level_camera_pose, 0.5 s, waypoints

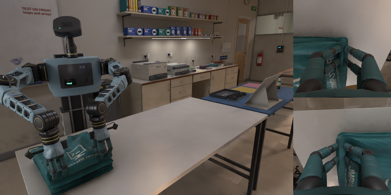R -364 484 640, 8 99 -9, -64 13 76, 5, tips 18 -13 130, 19 9 128, -19 10 129, -19 -12 129. L -210 484 767, 9 99 -10, 63 -13 -76, 4, tips 19 11 129, 19 -9 129, -19 -11 129, -19 9 129. Base. Camera 1346, -1 27 96, 100 3 0
R409621410508599491436513576005t500500500i500500500m500500500r500500500 L447621442509599490563487424004t500500500i500500500m500500500r500500500 B500500500

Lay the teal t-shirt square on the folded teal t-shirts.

R410620408513598485437520575034t500487502i500517503m500516503r500486502 L448620440513598484562480424036t500514503i500482502m500485501r500517503 B500499500
